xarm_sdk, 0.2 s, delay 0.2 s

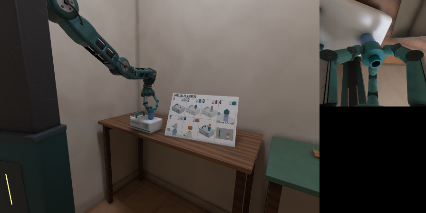R 570 -213 158, -18 -24 -95, -57 -77 30, 42, tips 0 -31 152, 26 15 152, -24 14 153. Base. Camera -475 -511 392, 96 21 -20, 22 -98 1
arm.set_servo_cartesian([570.2, -213.2, 158.1, 162.7, 0.3, -36.7])
arm.set_gripper_position(243)
arm.move_thumb(0.0, -30.7, 151.6)
arm.move_index(26.2, 15.1, 152.0)
arm.move_middle(-23.7, 13.7, 152.7)
base.move(0.0, 0.0, 0.0)

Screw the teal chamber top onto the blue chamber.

arm.set_servo_cartesian([571.2, -214.0, 157.0, 162.6, -0.2, -77.4])
arm.set_gripper_position(157)
arm.move_thumb(0.0, -20.5, 148.0)
arm.move_index(15.4, 6.2, 147.9)
arm.move_middle(-13.7, 5.7, 147.7)
